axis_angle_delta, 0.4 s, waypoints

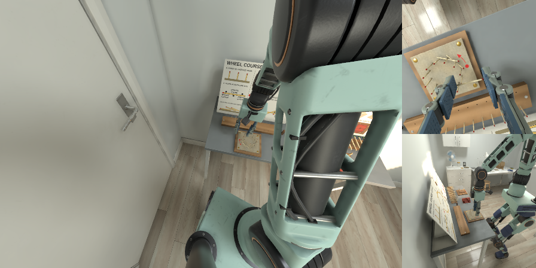R 410 162 96, 1 0 -100, -17 98 0, 46. Camera -18 168 649, 48 26 -84, 47 -88 0

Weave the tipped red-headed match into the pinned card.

position: -2.7 -5.5 -0.5; rotation: -0.03 0.12 0.99 5.1; gripper: 4.2
